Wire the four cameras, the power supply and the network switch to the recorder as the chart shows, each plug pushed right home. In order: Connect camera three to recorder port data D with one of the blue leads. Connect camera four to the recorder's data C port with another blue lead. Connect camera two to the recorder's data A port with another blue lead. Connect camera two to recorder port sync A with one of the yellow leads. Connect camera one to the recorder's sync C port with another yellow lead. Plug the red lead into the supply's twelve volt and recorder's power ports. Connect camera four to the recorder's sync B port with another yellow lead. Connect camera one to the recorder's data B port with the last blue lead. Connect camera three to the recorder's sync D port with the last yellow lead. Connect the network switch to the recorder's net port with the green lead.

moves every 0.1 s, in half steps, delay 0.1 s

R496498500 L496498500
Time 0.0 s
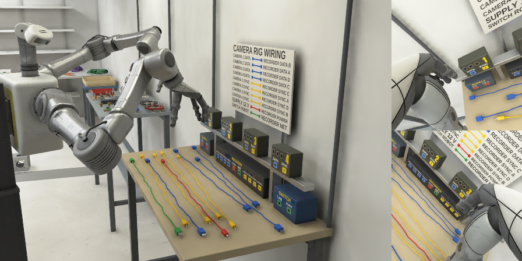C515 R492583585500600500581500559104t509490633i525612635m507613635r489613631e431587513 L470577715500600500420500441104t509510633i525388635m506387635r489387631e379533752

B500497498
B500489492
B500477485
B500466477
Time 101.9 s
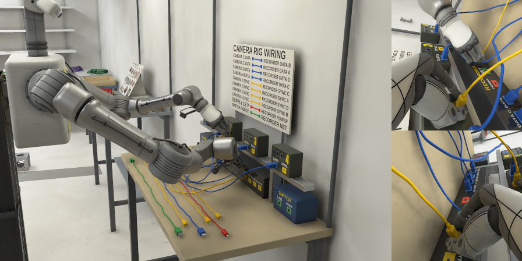C515 R545653632560577523467497595011t515531634i516570635m507547580r489543574e480598524 L531621670561576522464501593009t516468634i517433635m507452568r489453560e411598706

R493494497r500500499 L494496498m500501508r500503507
R484486496500504500500 L487494495500496500500i500499500m500501506r500503507
R473472492500510500500r500501498 L472488489500490500500m500503506r500501506
R458452488498514499500 L456482481500486500500m499502504r500500504
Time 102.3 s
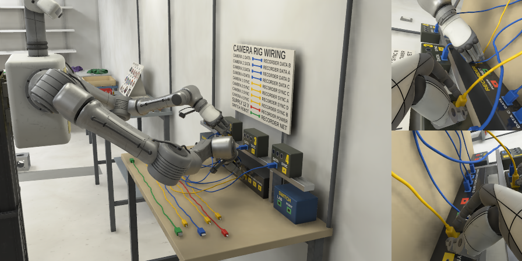C515 R542650632560577521470497595010t515532634i517569636m507547580r489543573e478600522 L529620670560577524461501592009t516468634i517431635m507453575r489457568e410600707

R443438482498518499500r500500499 L443478476502482501500
R433426480498524499500 L434476472502476501500m500500502e477536487
R435428475498528499500 L431478478502472501500m500499502r500500501e474540484
R446438468499530497500 L432484493502470501500e473536485
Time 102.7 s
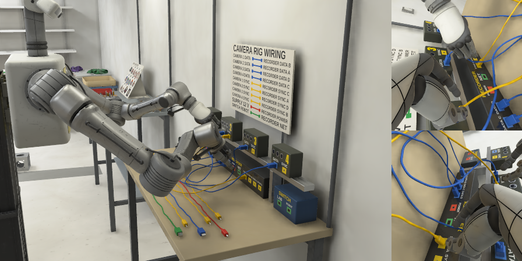C515 R530636627563577510486499599010t515532634i517569636m507547580r489543572e473606516 L516615665555576534447501585009t516468634i517431635m507455578r489457571e404607705

R460456459501532496500 L436496516502468501500
R472474451503534497500 L440506539502466501500m500499501
R481488443506536496500 L443516557502464501500m500499501
R490496438506536496500 L445520571502462501500
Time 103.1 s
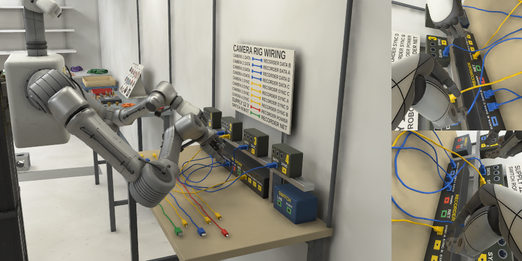C515 R524630616565576497510496599010t515532634i517569636m507547580r489543572e466613512 L503616673545576546428500570009t516468634i517431635m507454579r489457571e395614705

R495502436507538494500 L445524575500462500500
R497504435508538495500 L446524578500462500500
R497504435508538495500 L446524578501462503500
R496504434507538494500 L446524578501462503500
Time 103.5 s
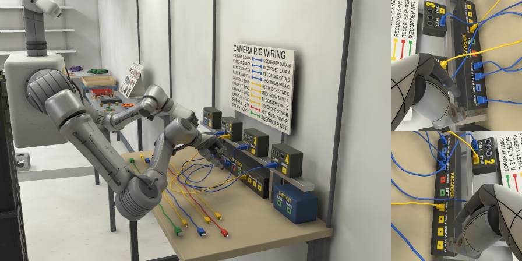C515 R523630602565574485535489593010t515532634i517569636m507547580r489543572e456621508 L491621689531577556412501548010t516468634i517431635m507453580r489457571e383619706

R496504434507538494500 L446524578502462501500
R497504435506538496500 L446526578502462501500
R497504435506538496500 L446524578502460501500
R497504435508538495500 L448524579502460501500
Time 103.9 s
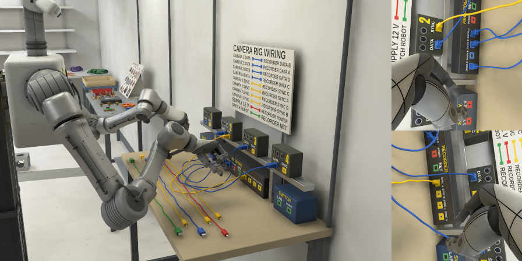C515 R523631588561574472558482579010t515532634i517569636m507547580r489543572e447627507 L480626705515577562403501523010t516468634i517431635m507453580r489457571e374622706

R497506437507538494500 L448526579502462501500
R499508437505538498500e475518503 L450528575502464501500
R496516445502536501500 L451532565502464501500
R493526450498534506500 L456540552502464501500
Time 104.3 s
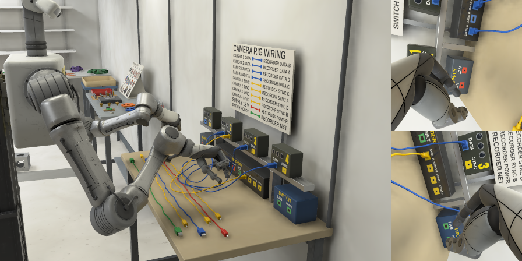C515 R522633575553575460576478561010t515532634i517569636m507547580r489543572e440632507 L469632721498577564400501497010t516468634i517431635m507453580r489457571e366625705

R492540460493532512500 L461548534502468501500
R488552470488530519500 L466558521501470503500
R487554478488528521500 L472558513501474503500
R488550482488524519500 L476552508502476501500
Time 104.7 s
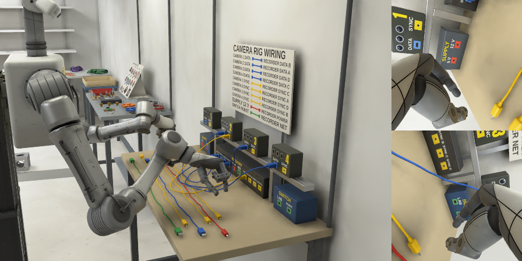C515 R520641568537577448588488546010t515532634i517569636m507547580r489543572e438634511 L462642726486577562403500477010t516468634i517431635m507453580r489457571e363629701

R491540486490518515500 L480540503502482501500
R494528489493512512500 L485528501500488500500
R496514494497506507500 L491514501500494500500
R497506497 L496504500
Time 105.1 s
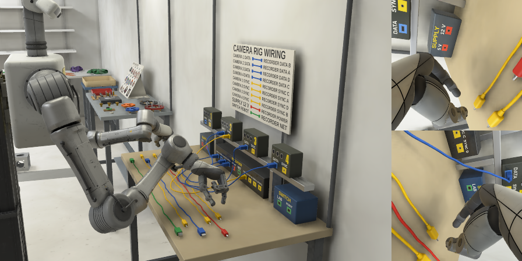C515 R518649565523577440594500535010t515532634i517569636m507547580r489543572e438636517 L458650727478577560406500466010t516468634i517431635m507453580r489457571e362632696

hold
hold
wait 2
R499508497 L498506499
R499518497500502500500 L498516499
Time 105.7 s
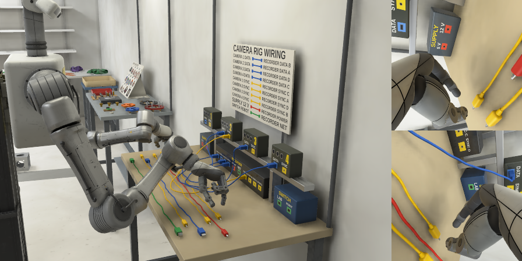C515 R518650565522577440594500535010t515532634i517569636m507547580r489543572e438636517 L458651727478576561406500466010t516468634i517431635m507453580r489457571e361632696

R497528497e495500496 L499526497
R498532499 L499532497
R499532497 L498530499
R498526499 L498526499
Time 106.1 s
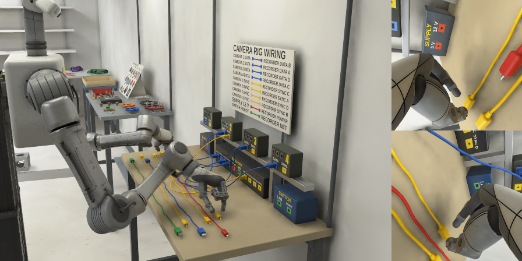C515 R518657564521576439594501534010t515532634i517569636m507547580r489543572e436636516 L458657727478576561406500466010t516468634i517431635m507453580r489457571e360633694

R498516499 L498516499
R496510499 L498510499
hold
L499500497
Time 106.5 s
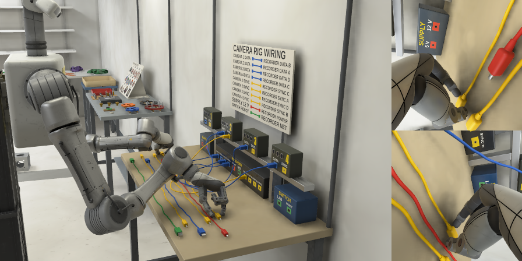C515 R517660564521576439594501534010t515532634i517569636m507547580r489543572e435637516 L458660727478576561406500466010t516468634i517431635m507453580r489457571e360634693

hold
Rt500503500i500495500 Lt500498501i500501501
Rt500504500i500494500 Lt501497501i500503501
Rt501504500i501493499 Lt501496500i500504500
Rt501504500i501493499 Lt501494500i501506500
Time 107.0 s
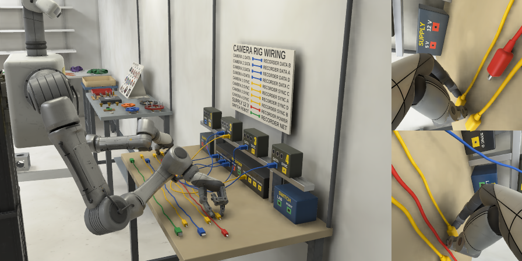C515 R517660564522577439594501534005t516535634i517565636m507547580r489543572e435637516 L458660727478576561406500466007t516466635i517432636m507453580r489457571e360634693

Rt500501500i500497500 Lt501495500i501507500
Rt501512496i502487495m500500498r500500498 Lt501496500
Rt503526489i505475488m500500496r500500497 Lt500493498i501508497
Rt504536483i507466481r500500497 Lt502479492i504522491m500500497r500500497
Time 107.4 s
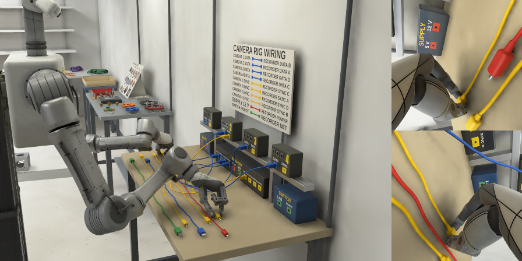C515 R517660564522577439594501534001t516536634i517561635m507547578r489543570e435637516 L458660727478576561406500466002t516462635i517436636m507453580r489457571e360634693

Rt504535483m500500497r500500497 Lt504467484i506532483
Rt504535484m500500497r500500497 Lt503472488i505528487m500500496r500500497
Rt504534484m500500497r500500497 Lt503470486i505531484m500500497r500500497
Rt504534483i507466481m500500497r500500497 Lt504467484i506534482m500500497r500500497
